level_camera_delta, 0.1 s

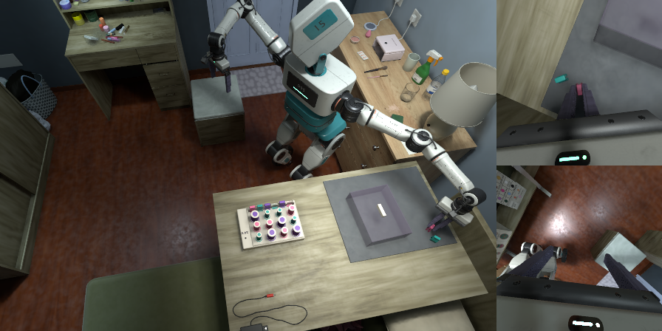R -156 1124 1169, 0 100 0, -62 0 78, 128. L 848 1324 442, -14 98 -13, -68 0 74, 16. Base. Camera 1375, -1 86 50, 100 1 0

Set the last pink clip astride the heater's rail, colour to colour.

L500500500500500500484 B500500500
